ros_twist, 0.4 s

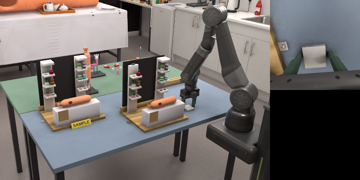R 381 67 774, 0 0 -100, -6 -100 0, 68. Base. Camera -827 1280 1607, 76 -52 -40, -55 -83 3

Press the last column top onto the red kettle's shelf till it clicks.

twist: {linear: {x: 0.001, y: 0.001, z: -0.001}, angular: {x: 0.00, y: 0.00, z: 0.00}}
gripper: {position: 0.043}
cmd_vel: {linear: {x: 0.000, y: 0.000}, angular: {z: 0.000}}
